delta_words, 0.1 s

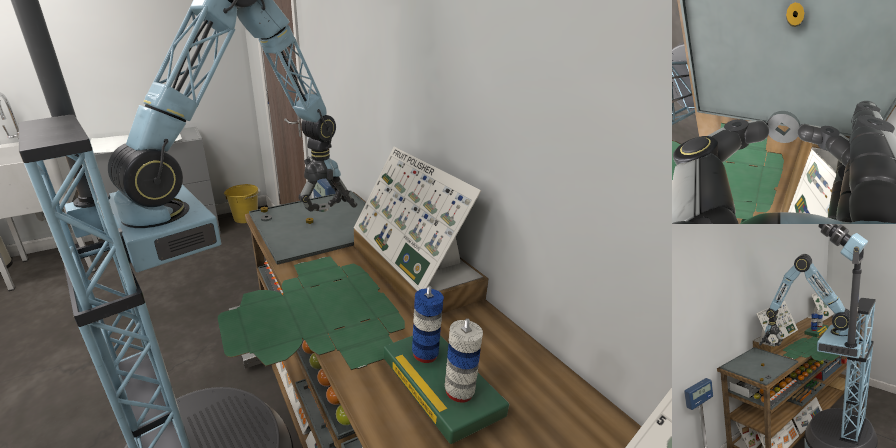R -70 603 1315, 0 100 0, 87 0 50, 35, tips 0 -31 158, 30 102 174, 0 27 160, -30 102 174. Base. Camera 740, -2 45 89, 100 5 0

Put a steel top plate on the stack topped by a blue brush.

R right 16 up 14 near 51 ccw 2 close 15t500509496i500506496m500489496r500506496 B500500500
